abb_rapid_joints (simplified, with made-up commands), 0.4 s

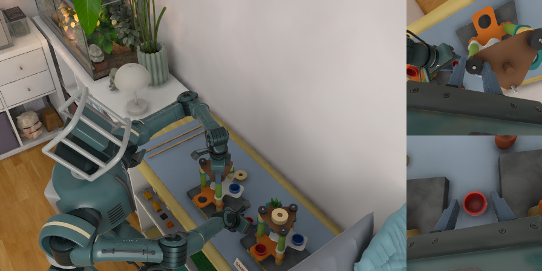R joints 87 -10 -121 66 -113 20 44, 525 210 38, 38 60 -71, 84 -54 0, 59. L joints 92 58 -77 115 -83 103 -112, 403 243 227, 0 0 -100, -17 99 0, 30. Torso joints 321. Base. Camera 654 -850 1480, -20 71 -68, 97 24 -3
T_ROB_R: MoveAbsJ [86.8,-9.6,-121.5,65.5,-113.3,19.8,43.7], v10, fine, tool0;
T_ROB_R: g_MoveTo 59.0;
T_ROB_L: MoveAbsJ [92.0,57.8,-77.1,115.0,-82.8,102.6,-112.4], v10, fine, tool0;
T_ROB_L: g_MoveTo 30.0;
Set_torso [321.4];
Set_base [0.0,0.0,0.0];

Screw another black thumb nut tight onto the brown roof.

T_ROB_R: MoveAbsJ [86.5,-9.7,-121.6,65.3,-113.5,19.7,43.8], v10, fine, tool0;
T_ROB_L: MoveAbsJ [90.8,57.8,-76.1,115.1,-83.3,102.9,-145.2], v20, fine, tool0;
T_ROB_L: g_MoveTo 24.1;
Set_torso [323.3];
Set_base [0.1,-0.1,0.0];
